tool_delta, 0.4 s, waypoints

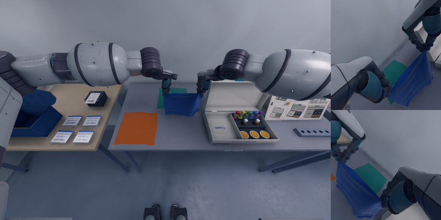R 209 428 502, 0 100 1, -21 -1 98, 0, tips 20 47 153, 31 61 154, 6 62 154. L 3 426 504, 0 100 1, -34 1 -94, 0, tips 21 -50 153, 31 -60 154, 6 -59 154. Base. Head 0 50. Camera 673, 0 77 64, 100 0 0

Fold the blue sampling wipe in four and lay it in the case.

R501494507t505530488i497480490m501491496 L501506507t504471487i497519491m500508495 B500500500 E500500
